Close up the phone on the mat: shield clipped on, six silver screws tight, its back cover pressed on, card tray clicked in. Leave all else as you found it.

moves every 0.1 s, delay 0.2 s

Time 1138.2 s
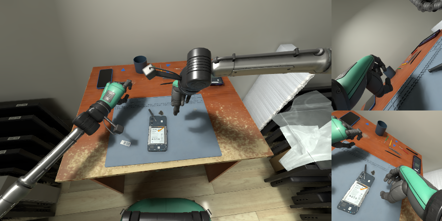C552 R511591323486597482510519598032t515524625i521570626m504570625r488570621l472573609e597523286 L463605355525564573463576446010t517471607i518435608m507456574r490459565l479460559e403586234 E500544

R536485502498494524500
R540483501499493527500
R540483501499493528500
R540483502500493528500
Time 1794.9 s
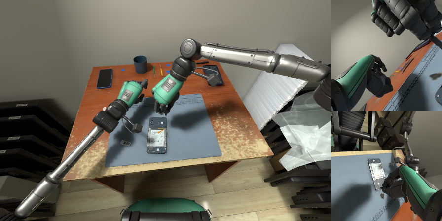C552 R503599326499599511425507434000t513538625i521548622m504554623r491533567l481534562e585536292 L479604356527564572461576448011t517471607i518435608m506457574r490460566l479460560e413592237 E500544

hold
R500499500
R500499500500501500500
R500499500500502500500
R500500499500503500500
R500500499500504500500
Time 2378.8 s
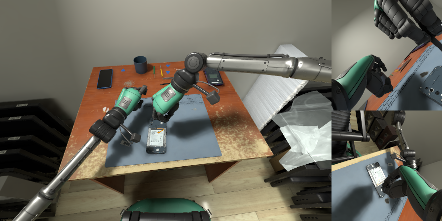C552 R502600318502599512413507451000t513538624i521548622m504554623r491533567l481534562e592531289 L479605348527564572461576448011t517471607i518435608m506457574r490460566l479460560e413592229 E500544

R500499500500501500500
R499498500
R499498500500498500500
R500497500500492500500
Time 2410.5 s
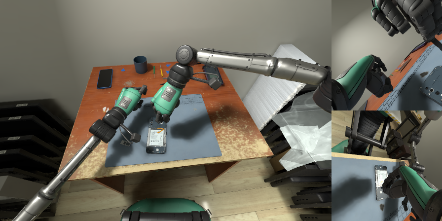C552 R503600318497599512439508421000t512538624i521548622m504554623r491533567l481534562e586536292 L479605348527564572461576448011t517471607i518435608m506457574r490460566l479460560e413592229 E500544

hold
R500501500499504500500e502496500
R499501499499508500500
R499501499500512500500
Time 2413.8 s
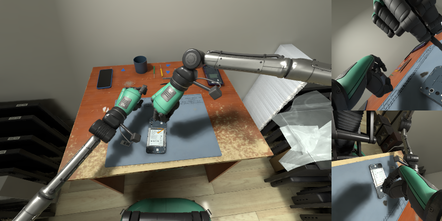C552 R503599318498599512433508426000t512538624i521548622m504554623r491533567l481534562e589535291 L479605348527564572461576448011t517471607i518435608m506457574r490460566l479460560e413592229 E500544

R502500502501460500500
R501500502500466500500
R501500502500473500500e479498506
hold
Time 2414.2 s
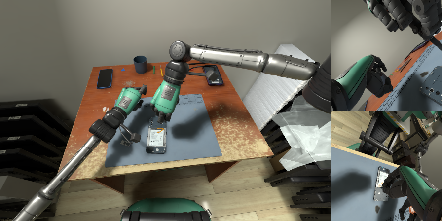C552 R503599319492599510473508404000t512538624i521548622m504554623r491533567l481534562e578536295 L479604348527564572461576448011t517471607i518435608m506457574r490460566l479460560e413592229 E500544

R500500500501498500500
R500501499500505500500
R500501499500507500500
hold
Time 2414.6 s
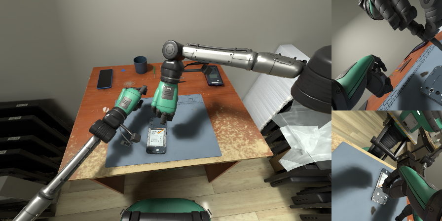C552 R503600319491599510482508402000t512538624i521548622m504554623r491533567l481534562e576535295 L479605348527564572461576448011t517471607i518435608m506457574r490460566l479460560e413592229 E500544

hold
hold
R500500500500502500500
R501500500501504501500
hold
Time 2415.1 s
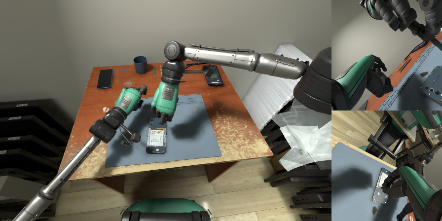C552 R503600319491599510478508403000t512538624i521548622m504554623r491533567l481534562e577536295 L479605348527564572461576448011t517471607i518435608m506457574r490460566l479460560e413592229 E500544

hold
hold
R499500499500502500500
R500500499500504500500
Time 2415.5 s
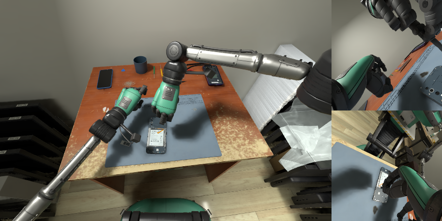C552 R503600319491599511475509404000t512538624i521548622m504554623r491533567l481534562e578536295 L479605348527564572461576448011t517471607i518435608m506457574r490460566l479460560e413592229 E500544

R500500499
hold
hold
hold
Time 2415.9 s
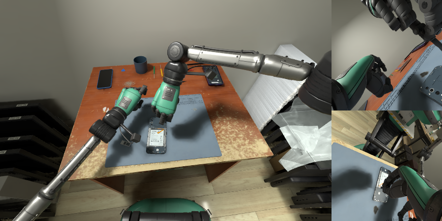C552 R504600319491599512471509405000t512538624i521548622m504554623r491533567l481534562e579536294 L479605348527564572461576448011t517471607i518435608m506457574r490460566l479460560e413592229 E500544

R500500500499502500500
R500499500499504500500
hold
hold
hold
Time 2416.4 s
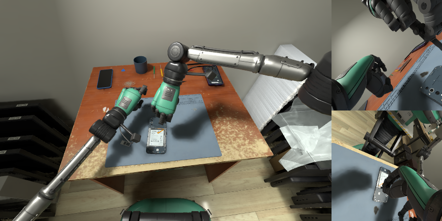C552 R503600319491599511468508406000t512538624i521548622m504554623r491533567l481534562e580536294 L479605348527564572461576448011t517471607i518435608m506457574r490460566l479460560e413592229 E500544

R500500499501502500500
R500500499500504500500
hold
hold
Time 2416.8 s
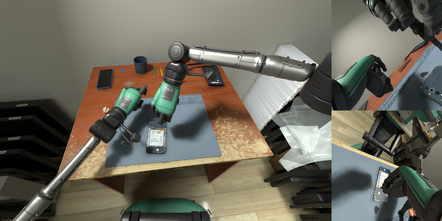C552 R503600319492599512466508406000t512538624i521548622m504554623r491533567l481534562e580536294 L479605348527564572461576448011t517471607i518435608m506457574r490460566l479460560e413592229 E500544

R500500500500502500500
R500500500500504500500
hold
hold
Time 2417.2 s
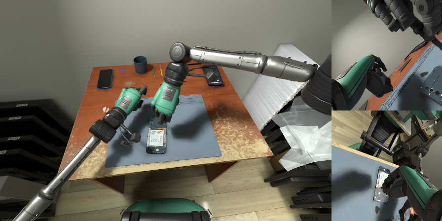C552 R503600319492599512462508408000t512538624i521548622m504554623r491533567l481534562e581536294 L479605348527564572461576448011t517471607i518435608m506457574r490460566l479460560e413592229 E500544

R500499500500502500500
R500500500500504500500
hold
R500500499
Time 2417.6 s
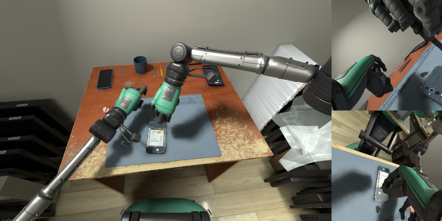C552 R503600319493599512459508409000t512538624i521548622m504554623r491533567l481534562e582537293 L479605348527564572461576448011t517471607i518435608m506457574r490460566l479460560e413592229 E500544

hold
hold
hold
hold
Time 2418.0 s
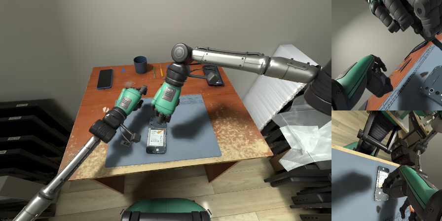C552 R503600319493599512458508409000t512538624i521548622m504554623r491533567l481534562e582537293 L479605348527564572461576448011t517471607i518435608m506457574r490460566l479460560e413592229 E500544

R500499500500502500500e502496500
R500499500500504500500
hold
hold
hold
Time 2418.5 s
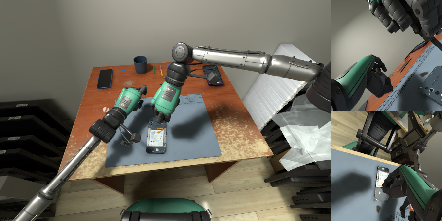C552 R503600319493599512455508411000t512538624i521548622m504554623r491533567l481534562e583535293 L479605348527564572461576448011t517471607i518435608m506457574r490460566l479460560e413592229 E500544

R500500499500502500500
R500500499500504500500
hold
hold
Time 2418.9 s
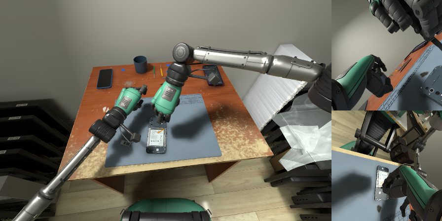C552 R503600318493599512453508412000t512538624i521548622m504554623r491533567l481534562e583535293 L479604348527564572461576448011t517471607i518435608m506457574r490460566l479460560e413592229 E500544

R500500500
R500501500
hold
hold
hold
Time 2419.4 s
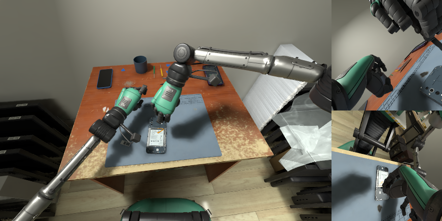C552 R503600318493599512452508413000t512538624i521548622m504554623r491533567l481534562e584536293 L479605348527564572461576448011t517471607i518435608m506457574r490460566l479460560e413592229 E500544

R500499500
hold
R500499500500501500500
R500499499500502500500
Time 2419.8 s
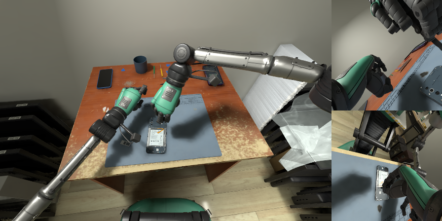C552 R503600318493599512452508413000t512538624i521548622m504554623r491533567l481534562e584536293 L479605348527564572461576448011t517471607i518435608m506457574r490460566l479460560e413592229 E500544

R500499499500503500500
R500500500500504500500
hold
R500500500500502500500
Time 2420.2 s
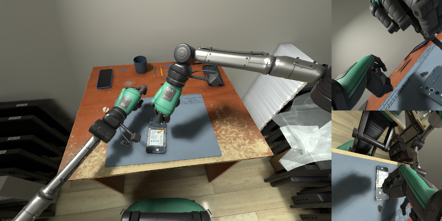C552 R503600318494599512449508414000t512538624i521548622m504554623r491533567l481534562e584536292 L479604348527564572461576448011t517471607i518435608m506457574r490460566l479460560e413592229 E500544

hold
hold
R500500500500502500500
R500500499500503500500
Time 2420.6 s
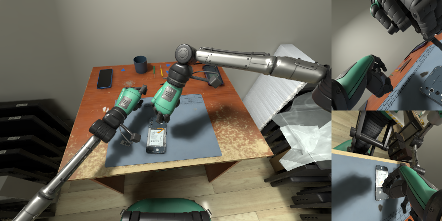C552 R503600318494599513447508415000t512538624i521548622m504554623r491533567l481534562e585536292 L479605348527564572461576448011t517471607i518435608m506457574r490460566l479460560e413592229 E500544

hold
R500499499500501500500
R500499500
hold
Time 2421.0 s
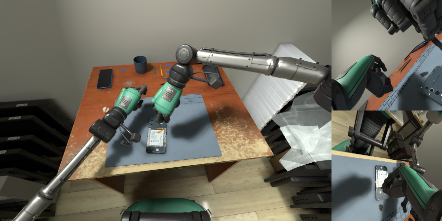C552 R503600318495599513445508417000t512538624i521548622m504554623r491533567l481534562e585536292 L479604348527564572461576448011t517471607i518435608m506457574r490460566l479460560e413592229 E500544

hold
R500500500
R500501500
hold
hold
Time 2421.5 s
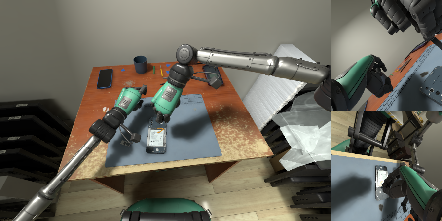C552 R503600318495599513445508417000t512538624i521548622m504554623r491533567l481534562e585536292 L479604348527564572461576448011t517471607i518435608m506457574r490460566l479460560e413592229 E500544

hold
hold
hold
hold
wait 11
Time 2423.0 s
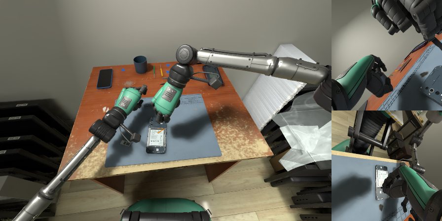C552 R503600318495599513445508417000t512538624i521548622m504554623r491533567l481534562e585536292 L479605348527564572461576448011t517471607i518435608m506457574r490460566l479460560e413592229 E500544

hold
hold
hold
hold
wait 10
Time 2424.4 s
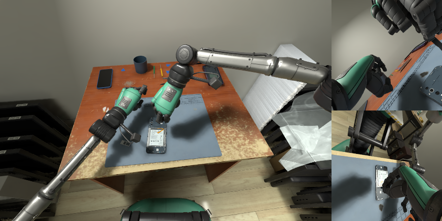C552 R503600318495599513445508417000t512538624i521548622m504554623r491533567l481534562e585536292 L479604348527564572461576448011t517471607i518435608m506457574r490460566l479460560e413592229 E500544

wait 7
R500501500
hold
R501502500
hold
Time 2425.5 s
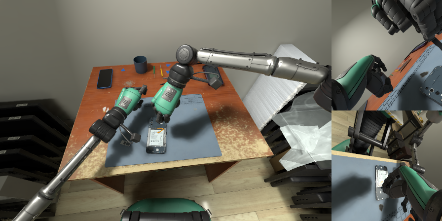C552 R503600318495599513445508417000t512538624i521548622m504554623r491533567l481534562e585536292 L479604348527564572461576448011t517471607i518435608m506457574r490460566l479460560e413592229 E500544

R501502499500503500500
R500501499500506500500
R499501499500509499500
R499501500500512499500
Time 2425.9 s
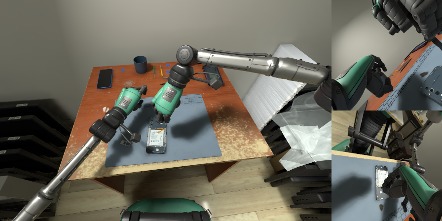C552 R504600318495599513443508418000t512538624i521548622m504554623r491533567l481534562e586536292 L479605348527564572461576448011t517471607i518435608m506457574r490460566l479460560e413592229 E500544

R499501499500513500500e507496497
R500501499499513500500
R500501499499511500500
R500501500500508500500
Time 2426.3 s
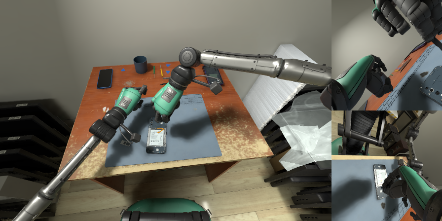C552 R503600318497599514431508428000t512538624i521548622m504554623r491533567l481534562e589535290 L479604348527564572461576448011t517471607i518435608m506457574r490460566l479460560e413592229 E500544

R500501500500505500500
hold
hold
R500501500500503500500
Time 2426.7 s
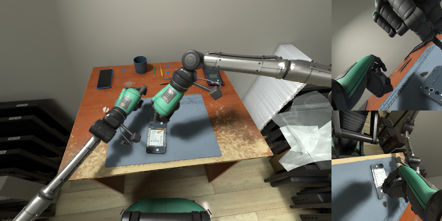C552 R503600318499599513424508436000t511538624i521548622m504554623r491533567l481534562e590535290 L479605348527564572461576448011t517471607i518435608m506457574r490460566l479460560e413592229 E500544

R500501500500507500500
R500501500500510500500
R499501500500512499500
R499501500500512499500
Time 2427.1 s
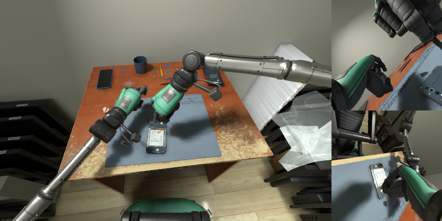C552 R503600318499599513420508440000t511538624i521548622m504554623r491533567l481534562e592535289 L479605348527564572461576448011t517471607i518435608m506457574r490460566l479460560e413592229 E500544

R499501500500510500500
hold
hold
hold
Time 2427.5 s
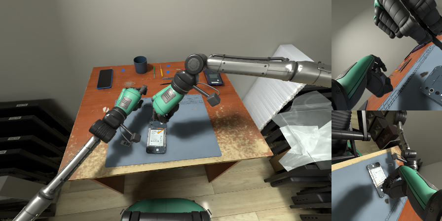C552 R503600318502599513413508452000t511538624i521548622m504554623r491533567l481534562e593534288 L479605348527564572461576448011t517471607i518435608m506457574r490460566l479460560e413592229 E500544

R501501500500496500500
R501501500500492500500
R501501500500489500500e494500504
R501501500500489500500
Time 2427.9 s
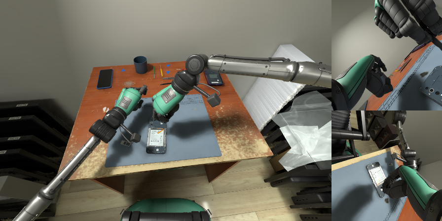C552 R503600318501599514415508448000t512538624i521548622m504554623r491533567l481534562e593534288 L479605348527564572461576448011t517471607i518435608m506457574r490460566l479460560e413592229 E500544

R501500501500492500500
R501499500500493500500
R501498501500487500500
R501497501500477500500
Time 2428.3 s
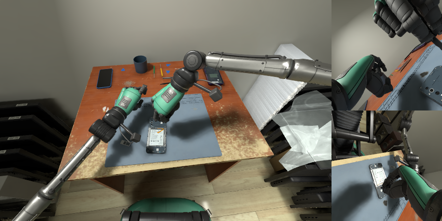C553 R503600318499599514422508438000t512538624i521548622m504554623r491533567l481534562e591534289 L479604348527564572461576448011t517471607i518435608m506457574r490460566l479460560e413592229 E500544

R502497503500464500500e475501511
R502498503501456500500
R501499503501458500500
R501501502501466500500
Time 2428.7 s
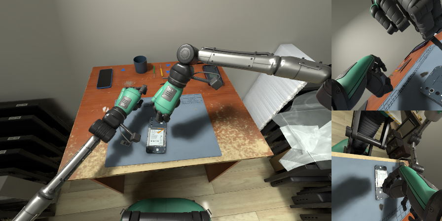C552 R504599319493599512456508411000t512538624i521548622m504555623r491533567l481534562e583535293 L479604348527564572461576448011t517471607i518435608m506457574r490460566l479460560e413592229 E500544

hold
R501500500500496499500
R500500499500505499500
R500501499500507500500e504497499
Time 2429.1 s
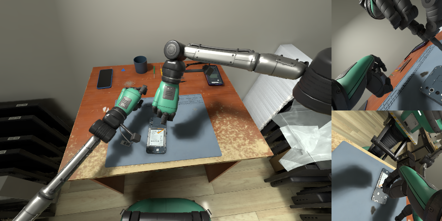C552 R504599319490599510483508402000t512538624i521548622m504555623r491533567l481534562e577536295 L479605348527564572461576448011t517471607i518435608m506457574r490460566l479460560e413592229 E500544

hold
R500500500500502500500
hold
hold
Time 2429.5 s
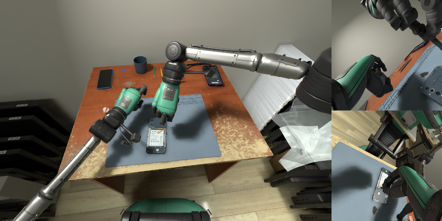C552 R504600319490599511478508403000t512538624i521548622m504555623r491533567l481534562e578535295 L479605348527564572461576448011t517471607i518435608m506457574r490460566l479460560e413592229 E500544

R500499500
L500499504
R500497500 L500499512
R500497504500499500500 L500499519
R500498513500496500500 L500499522
R501500519500494500500 L500499518
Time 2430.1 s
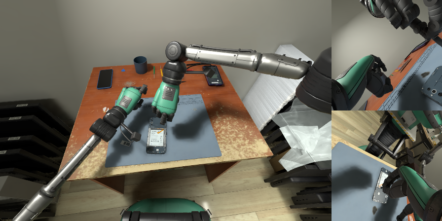C552 R504599320490599511478509403000t512538624i521548622m504555623r491533567l481534562e577535295 L479605352527564572461576448011t517471607i518435608m506457574r490460566l479460560e413592233 E500544

R501501521500494500500
R501501517
L500500499
R500500502501503499500
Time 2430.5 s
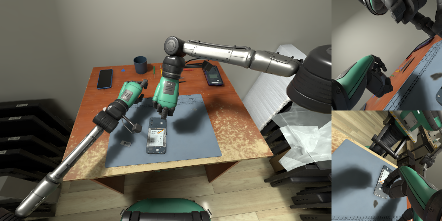C552 R504599327490599510485508401000t512538624i521548622m504555623r491533567l481534562e571536296 L479605357527564572461576448011t517471607i518435608m506457574r490460566l479460560e413592237 E500544

R500501499501505500500
R500501499500505500500
R500500499500504500500
R499500500500503500500
